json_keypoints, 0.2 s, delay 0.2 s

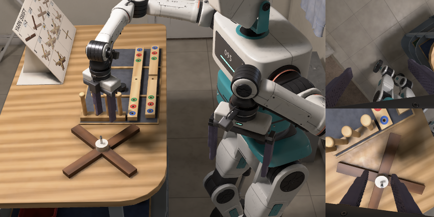R 530 -139 132, 1 0 -100, -52 85 0, 51. L 310 391 321, 0 0 -100, 67 -74 0, 128. Base. Camera 789 1193 1287, -25 -72 -65, -94 35 -3
{"right": {"points": [529.0, -139.2, 251.6, 548.5, -169.4, 131.7, 511.3, -108.5, 131.6]}, "left": {"points": [309.4, 390.7, 440.9, 359.5, 336.0, 321.1, 259.9, 445.5, 320.8]}, "base": [0.0, 0.0, 0.000]}

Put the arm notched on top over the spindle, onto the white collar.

{"right": {"points": [457.6, -216.6, 293.6, 480.9, -243.9, 173.7, 434.1, -190.0, 173.6]}, "left": {"points": [309.2, 390.6, 441.1, 359.3, 335.9, 321.2, 259.8, 445.5, 321.0]}, "base": [-0.2, 0.0, 0.000]}
